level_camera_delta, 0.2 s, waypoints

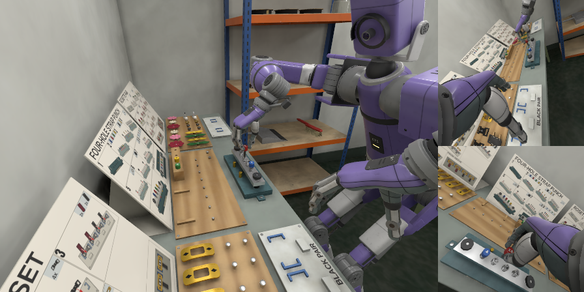R 82 353 700, -1 100 0, -97 -1 -23, 11, tips 15 33 124, 24 59 125, 6 59 125, -10 42 56. L 227 291 294, -1 100 1, 75 1 -66, 96, tips 15 12 123, 21 -106 124, 4 -106 125, -13 -107 122. Base. Camera 478, -1 45 89, 100 3 0

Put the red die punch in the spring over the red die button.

R511505496500500499489t501511497i499495498m500495498r500500500 L500501500 B500500500
